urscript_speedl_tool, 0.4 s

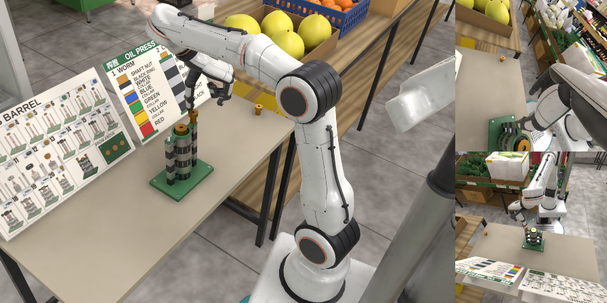R -12 711 1002, -3 100 -1, 94 3 34, 54, tips 19 6 177, 21 100 178, 9 62 104, -14 56 93, -30 55 85. Base. Camera 959, 4 67 74, 100 -6 0

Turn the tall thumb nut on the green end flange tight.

speedl(in_tool([0.033, 0.141, 0.060, 0.00, 0.00, -0.70]), a=5)
rq_move(242)
set_thumb([0.006, 0.050, -0.012])
set_index([0.000, 0.000, 0.000])
set_middle([0.000, 0.000, 0.000])
set_ring([0.000, 0.000, 0.000])
set_little([0.000, 0.000, 0.000])
set_base([-0.001, 0.000, -0.004])
